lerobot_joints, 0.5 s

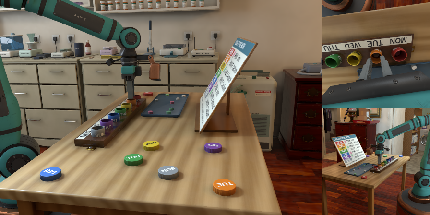R joints -17 -12 126 0 66 27, 482 126 825, 0 0 -100, 18 98 0, 25. Camera 489 -1068 1091, 9 96 -26, 99 -10 -3
{"j1.pos": -16.8, "j2.pos": -12.3, "j3.pos": 126.2, "j4.pos": -0.3, "j5.pos": 65.9, "j6.pos": 27.1, "grip.pos": 22}

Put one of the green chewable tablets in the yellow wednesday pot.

{"j1.pos": -11.3, "j2.pos": -5.5, "j3.pos": 116.7, "j4.pos": -0.3, "j5.pos": 68.6, "j6.pos": 21.5, "grip.pos": 27}
